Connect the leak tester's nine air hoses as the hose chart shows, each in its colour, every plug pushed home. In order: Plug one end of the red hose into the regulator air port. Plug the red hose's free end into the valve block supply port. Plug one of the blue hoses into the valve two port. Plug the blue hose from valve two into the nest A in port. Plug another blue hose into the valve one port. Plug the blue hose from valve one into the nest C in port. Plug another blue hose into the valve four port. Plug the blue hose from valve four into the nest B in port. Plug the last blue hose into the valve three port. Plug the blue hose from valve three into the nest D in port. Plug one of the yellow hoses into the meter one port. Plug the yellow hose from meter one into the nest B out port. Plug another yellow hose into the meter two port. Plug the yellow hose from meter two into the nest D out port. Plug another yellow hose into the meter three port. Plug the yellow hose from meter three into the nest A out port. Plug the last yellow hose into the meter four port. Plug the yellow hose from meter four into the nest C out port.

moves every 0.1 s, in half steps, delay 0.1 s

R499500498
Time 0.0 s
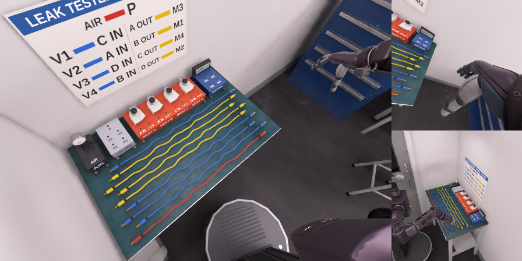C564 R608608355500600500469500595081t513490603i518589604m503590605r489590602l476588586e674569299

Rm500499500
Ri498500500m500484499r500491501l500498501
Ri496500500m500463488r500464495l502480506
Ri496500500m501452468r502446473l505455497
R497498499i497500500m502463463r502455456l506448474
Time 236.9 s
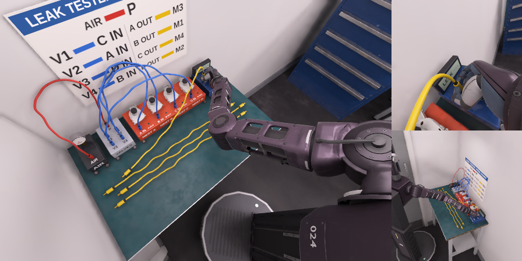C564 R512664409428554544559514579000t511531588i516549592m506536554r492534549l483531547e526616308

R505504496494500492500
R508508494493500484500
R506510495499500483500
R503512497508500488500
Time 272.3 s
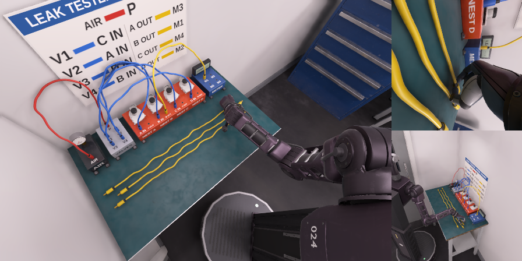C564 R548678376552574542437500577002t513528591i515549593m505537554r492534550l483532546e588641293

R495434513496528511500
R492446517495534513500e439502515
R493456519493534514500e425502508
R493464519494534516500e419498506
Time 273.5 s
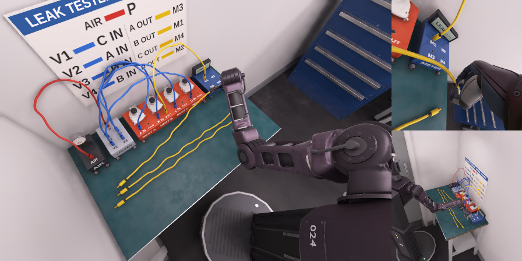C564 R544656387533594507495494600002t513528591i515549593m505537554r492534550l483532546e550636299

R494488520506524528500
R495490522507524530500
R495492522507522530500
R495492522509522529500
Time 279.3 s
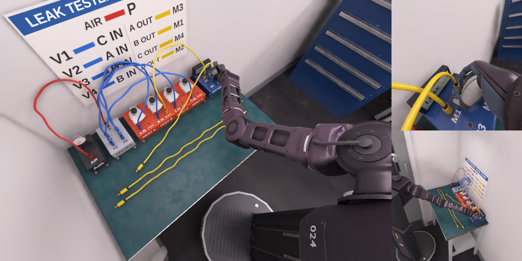C564 R522665416434561543561510579002t513528589i516548593m505537554r492534550l483532546e540625312

Rt500495500i499507499m500500502r500500501l500500501
R499500498t501495501i499506499m500500505r500500502
Rt501498501i499503499m500499506
Rt501502501m500500505r500500502l500500501
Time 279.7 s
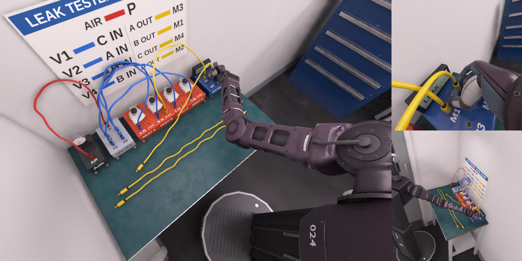C564 R522666416434562543561511579011t513523590i515555592m505537557r492534551l483532547e540625312

Ri500499500m500500504
Ri500499500r500500502l500500501
R499496498m500500502
Rr500500502l500501501
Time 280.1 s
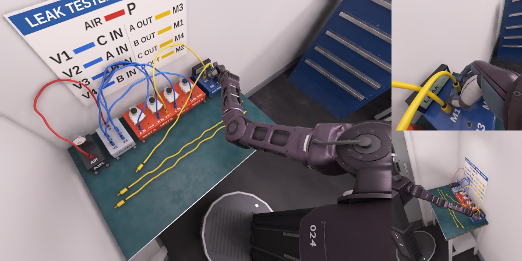C564 R522666416434561543561511579008t514525591i515555592m505536561r492534553l482531548e540625312

R501496497
R501496497r500500502
R501492497504500498500l500501501
R502486495508500494500
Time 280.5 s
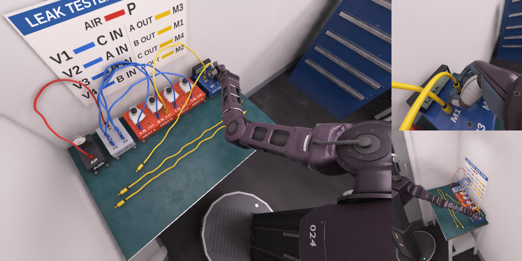C564 R522665416434561543561510579008t514525591i514555592m505536562r492534555l482532549e540625311

R502482495510500493500
R503482497510500493500
R503488497508500494500
R503494497505500496500
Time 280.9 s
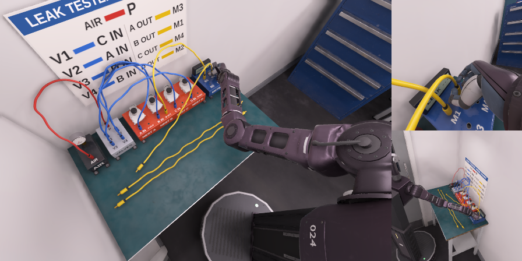C564 R523662415436561547561503579008t514525591i514554592m505536562r492534556l482533550e539626309

hold
hold
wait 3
R502498499
hold
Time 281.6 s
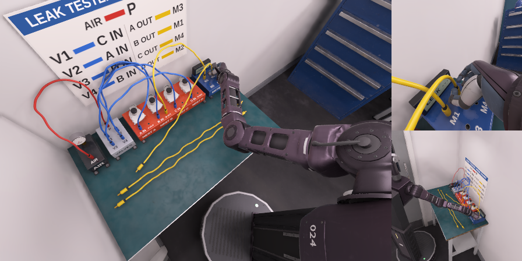C564 R523661415438562548561500579008t514525591i514555592m505536562r492534556l482533550e539626309

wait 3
R498498496
R498500496
R498500496
hold
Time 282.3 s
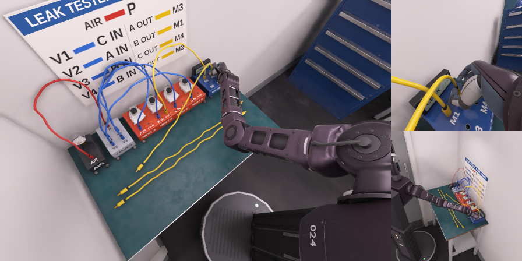C564 R523662415438562548561500579008t514525591i514555592m505536562r492534556l482533550e539626308

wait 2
Rt501504500i501495500
hold
Ri501495500
Rt500502500i500495500
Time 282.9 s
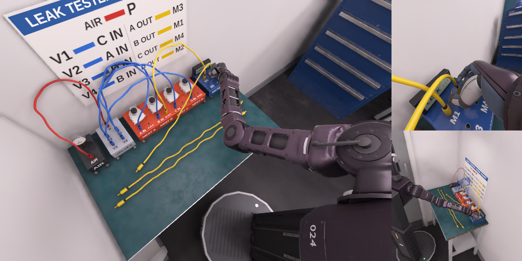C564 R523662415438562548561500579004t515528591i515551592m505536562r492534556l482533550e539626308

Ri500495500
Rt500502500i501495500
Rt500499499i501498499
Rt500503498i501495497m500500498r500500498l500500499
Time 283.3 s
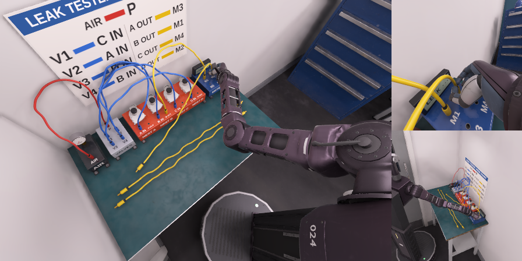C564 R523662415438562548561500579000t515529591i515547593m505536562r492534556l482533550e539626308

R499500498t500504498m500500497l500500498
R500504500r500500497
R500508500m500500497l501500498
R500512500m500500497r500500498l501500498
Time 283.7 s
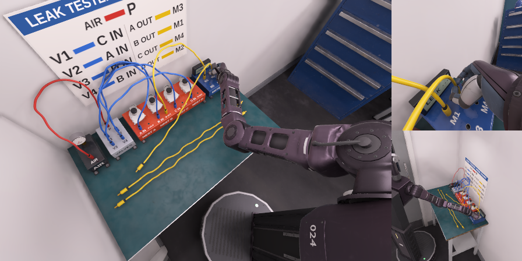C564 R523662415438562548561500579000t515529590i516546592m505537560r492534554l482533548e539626309

R499514498r500500498
R499518498m500500498l500500498
R497518499
R497518497r499501499l500501499
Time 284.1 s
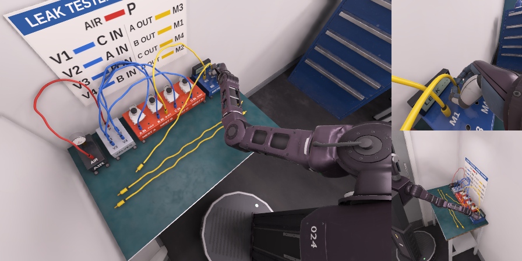C564 R523663416438561549561500579000t516529590i516546591m505537557r492534551l482533546e540626310

hold
hold
hold
R498518495
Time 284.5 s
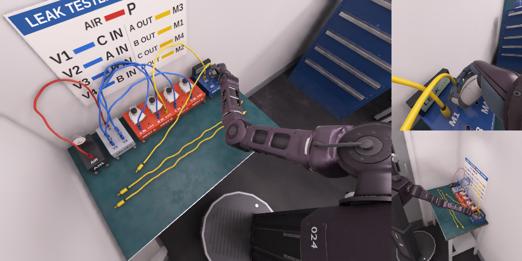C564 R523663416438561549561500579000t516529590i516546591m505537556r491534550l482534545e540626310

R498520495
R498520495
R500512496
R499512494
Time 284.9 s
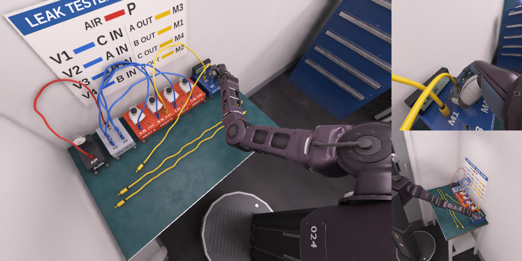C564 R523664416438561549561500579000t516529590i516546591m505537556r491534550l482534545e540626310

R498512492
R496512491
R494512492
R495514494
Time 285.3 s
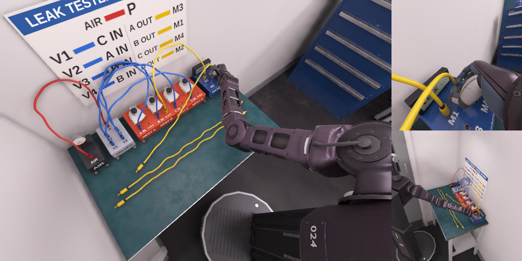C564 R523664416438561549561500579000t516529590i516547591m505537556r491534550l482534545e540626310

R496514495
R498512496
hold
R498512495
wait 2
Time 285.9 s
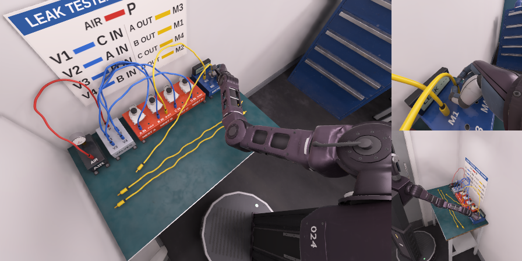C564 R523664416438561549561500579000t516529590i516546591m505537556r491534550l482534545e540626310

R498510495t499503499i500497499
R501506493t499500500i500501500m500500502r500500502l500500501
R515496480t499496500i499507500m500500505r500500504l500499503
R534486465t499495500i499509500m500500505
R553468452t499495500m500500504r500500504l500500502
R560458439502498499500r500500502l500500501
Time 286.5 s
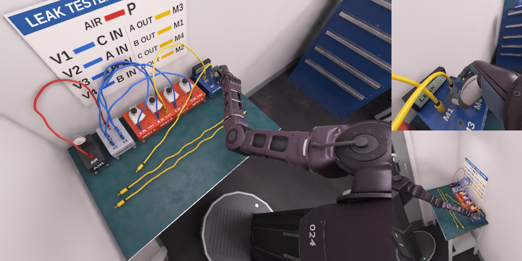C564 R527663412438562548561500579005t515526590i515552591m505536560r491534553l482533548e541629305

R550458427502494499500l500500501
R534462416501488497500l500500501
R516470409502480495500
R502476404501476493500e552532426
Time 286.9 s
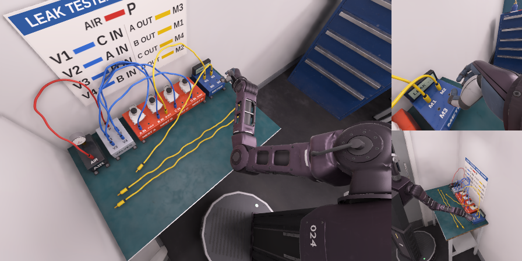C564 R537655398437562546558499582010t515524590i515556591m505536562r491534555l482533549e546637291

R492482400501474493500e577532427
R486486401503472492500e599530433
R483488405501472493500e608522444
R482490407501472493500e609512455
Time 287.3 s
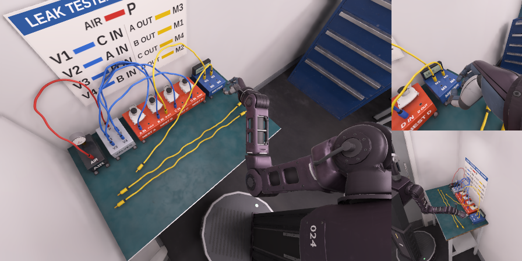C564 R535650375433566534540494591010t515524590i515556591m505536562r491534555l482533549e566644273

R484492422499476494500e592502467
R488496440500482496500e570498479
R491498467e540498491
R497500488500496500500e515500500
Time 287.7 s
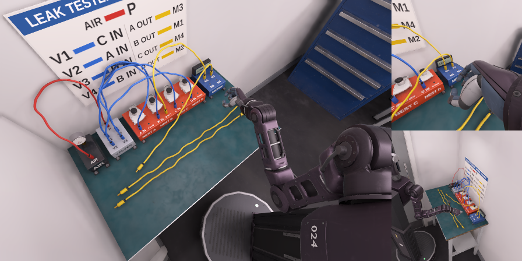C564 R533649360432569524526493596010t515524590i515556591m505536562r491534555l482533549e580644267

hold
hold
hold
hold
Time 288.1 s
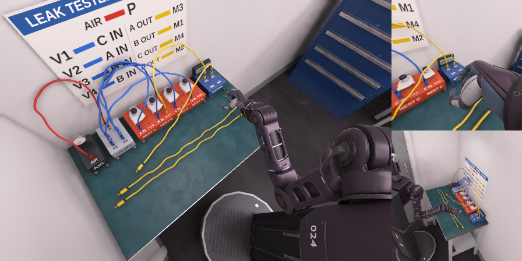C564 R532649359431569523526493596010t515524590i515556591m505536562r491534555l482533549e580644267

R497500499
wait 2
R498500496
hold
R499500498
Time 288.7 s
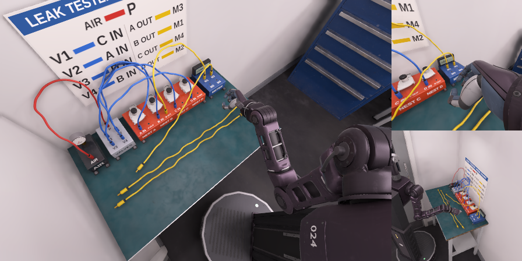C564 R532649360431569523526493596010t515524590i515556591m505536562r491534555l482533549e580644267

R496500500500498500500
R479498497501494502500
R450494492500488504500
R416490485499480507500e484502527
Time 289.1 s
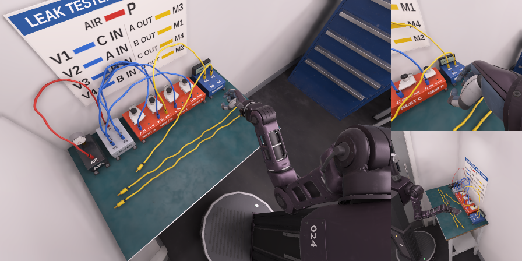C564 R531649359431569522524493597010t515524590i515556591m505536562r491534555l482533549e580644268

R384486476498472510500e481502540
R358480464499464512500e472500546
R339474446499456512500e465498553
R332472425500450509500e461494560
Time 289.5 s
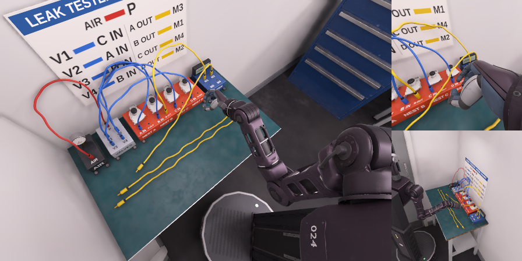C564 R503645353423563504501495600010t515524590i515556591m505536562r491534555l482533549e573644278

R332474407501446506500e459490565
R345482393504444500500e459486569
R362492381506442495500e458480572
R386506381508444488500e460476571
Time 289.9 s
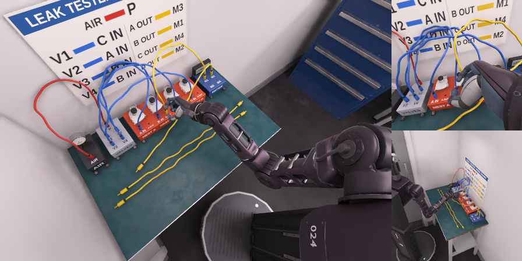C564 R473641336424561479468493595010t515524590i515556591m505536562r491534555l482533549e566643288

R411524387511450482500e462472570
R439540400514456478500e467470568
R463552420515462475500e472468563
R482560442517466475500e476466557
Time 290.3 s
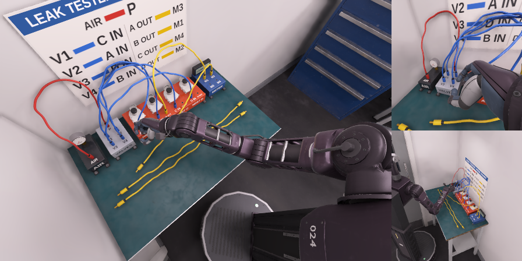C564 R453646312443572460436493577010t515524590i515556591m505536562r491534555l482533549e557637301

R496562462517474475500e481468550
R506558480516480477500e484472542
R512548492515486480500e490476535
R513536499510490484500e492480526
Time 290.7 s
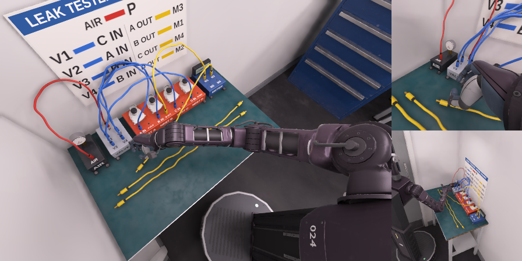C564 R452659303466585461422497562010t515524590i515556591m505536562r491534555l482533549e553631311

R509522500507494490500e496488515
R504510500e497494508
R502502499
hold
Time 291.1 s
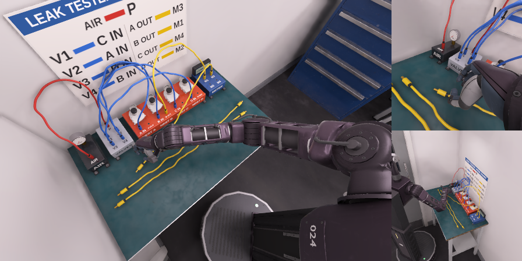C564 R454665304474590464419500558010t515524590i515556591m505536562r491534555l482533549e552628315

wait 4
R501498497
R503498497502500499500
hold
hold
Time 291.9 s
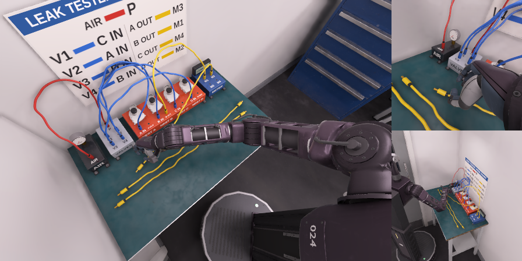C564 R455665303474590465419500558010t515524590i515556591m505536562r491534555l482533549e552628315

R500502500
R500512500
R499522498
R501528497
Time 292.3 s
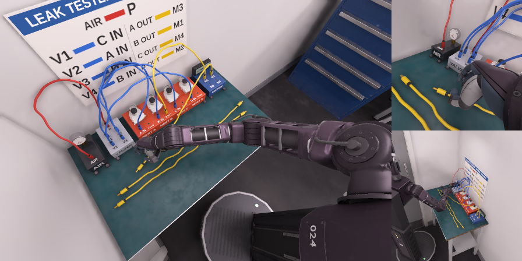C564 R454667304475590464419500558010t515524590i515556591m505536562r491534555l482533549e552629315

R502524499
R502514499500500500500
R499506498
hold
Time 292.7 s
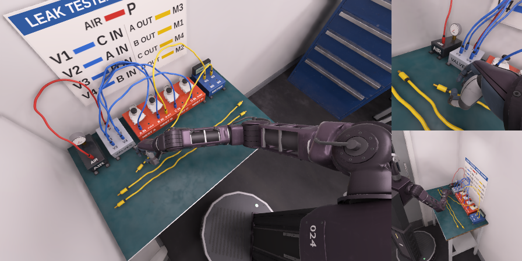C564 R454671304475590464419500558010t515524590i515556591m505536562r491534555l482533549e552630314

hold
hold
R495510489
R488522479
R484530474500498500500
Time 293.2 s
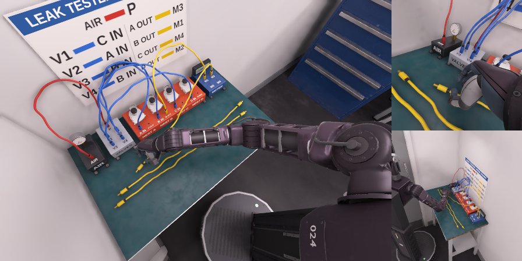C564 R454673302475590464419500558010t515524590i515556591m505536562r491534555l482533549e551630311

R485532476
R492534482
R498530490
R500518496
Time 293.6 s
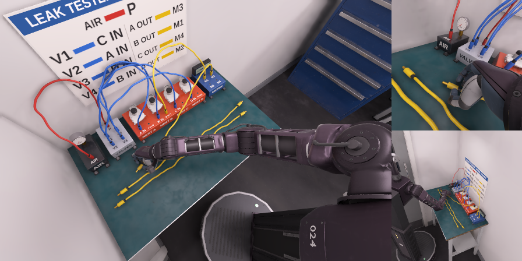C564 R451679298475590464418500557010t515524590i515556591m505536562r491534555l482533549e548631308

hold
hold
Rm500500501
Rt500505500i500495500l501499501
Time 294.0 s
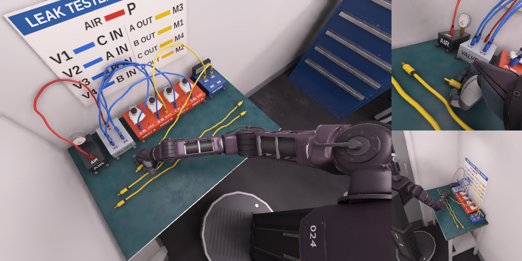C564 R451681298475590464418500557010t515524590i515556591m505536562r491534555l482533549e548632306

R500502500
R500504500
R501504497i501495500
Ri500500501
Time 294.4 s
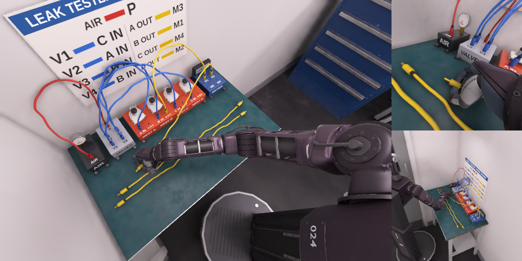C564 R451682298475590464418500557004t515528590i515552591m506536562r491534556l482533550e548632306

Rt500504497i501493496m500500499r500500499l500500499
Rt502513492i503486491m500500497r500500497l500500498
Rt503519488i505481486
Ri504483488m500500497l501500498
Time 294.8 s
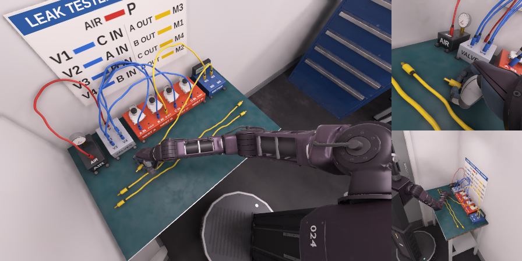C564 R451682298475590464418500557002t515529589i515549590m506536561r491534555l482533549e548632306

Rt502519489i504482489m500500497r500500498l501501498
Rr500500498
Rm500500497r500500498l500500498
Rr500500498l500500498
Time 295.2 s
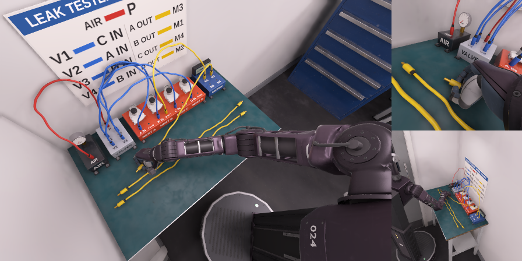C564 R451682298475590464418500557000t515530589i515548590m506536557r492534552l483533547e548632306

hold
Rt503519488i504481488m500500498r500500498l500500498
hold
hold
Rm500501499r500501498l502498503
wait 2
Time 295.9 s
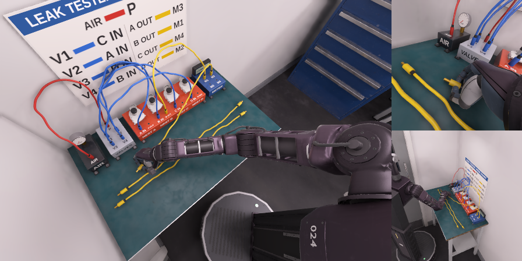C564 R451682298475590464418500557000t515530589i516548590m506537554r492534549l482533544e548632306

hold
hold
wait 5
Re501506488
Re503512477
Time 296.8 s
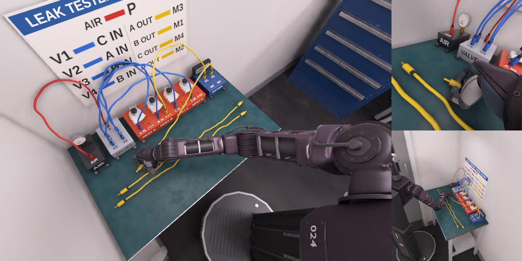C564 R451682298475590464418500557000t515530589i516548591m506537553r492535548l483531547e548632306

R501490497
R502466499
R506440508506494499500
R517424523516484497500
